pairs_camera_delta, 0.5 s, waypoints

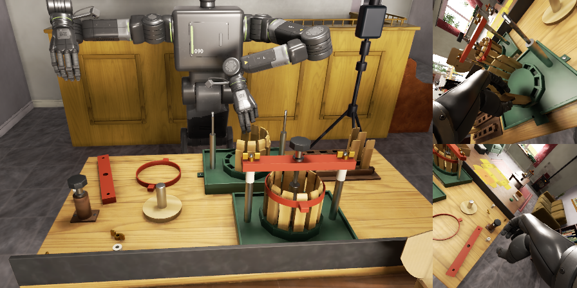R -439 -217 1051, 0 89 47, 32 44 -84, 30, tips 15 24 124, 21 69 125, 4 69 125, -12 70 122, -28 72 109. L 106 -60 1243, 23 85 48, -13 -46 88, 19, tips 15 -30 125, 24 -64 126, 7 -64 125, -10 -40 65, -21 -39 59. Base. Camera 674, 0 -89 -46

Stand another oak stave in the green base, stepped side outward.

R: position x=+0 y=+0 z=+0 rotation rx=-0.1 ry=+0.0 rz=+0.0 grip=+1 thumb thumb_x=+0 thumb_y=+0 thumb_z=+0 index index_x=+0 index_y=-1 index_z=+0 little little_x=+0 little_y=+0 little_z=+0 | L: position x=+10 y=-60 z=-35 rotation rx=-0.1 ry=-0.1 rz=+0.2 grip=+1 thumb thumb_x=-1 thumb_y=+0 thumb_z=+0 index index_x=+0 index_y=+0 index_z=+0 middle middle_x=+0 middle_y=+0 middle_z=+0 ring ring_x=+0 ring_y=+0 ring_z=-1 little little_x=+0 little_y=+0 little_z=+1 | base forward=+0 left=+0 turn_left=+0.0
